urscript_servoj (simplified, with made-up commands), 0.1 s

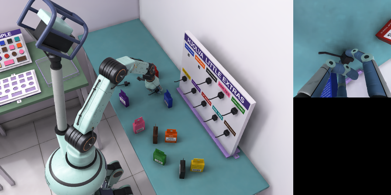R joints -28 28 96 -17 33 29, 501 256 847, 25 5 -97, 95 19 26, 30, tips 0 28 103, 18 8 147, -18 9 147. Torso joints 185. Base. Camera -35 -839 2231, 26 59 -76, 91 -42 -2
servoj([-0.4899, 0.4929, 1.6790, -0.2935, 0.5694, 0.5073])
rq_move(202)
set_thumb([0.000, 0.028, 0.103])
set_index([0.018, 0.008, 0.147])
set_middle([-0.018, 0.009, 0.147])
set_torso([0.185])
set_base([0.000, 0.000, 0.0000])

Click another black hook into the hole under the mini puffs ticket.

servoj([-0.4804, 0.4353, 1.6579, -0.2603, 0.6434, 0.4672])
rq_move(229)
set_index([0.005, 0.007, 0.142])
set_middle([-0.004, 0.008, 0.141])
